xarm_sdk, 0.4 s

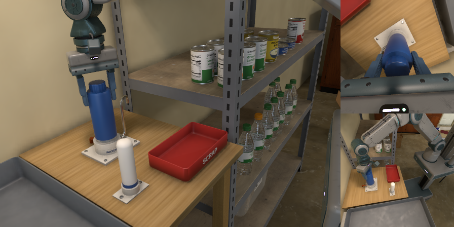R 692 84 158, 0 0 -100, 57 82 0, 59. Base. Camera 207 571 418, 45 -78 -43, -88 -48 -6
arm.set_servo_cartesian([691.7, 83.7, 157.9, -179.9, 0.1, 145.0])
arm.set_gripper_position(454)
base.move(0.0, 0.0, 0.0)

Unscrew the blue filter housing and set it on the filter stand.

arm.set_servo_cartesian([691.2, 82.9, 160.9, -180.2, -0.4, 178.2])
arm.set_gripper_position(376)
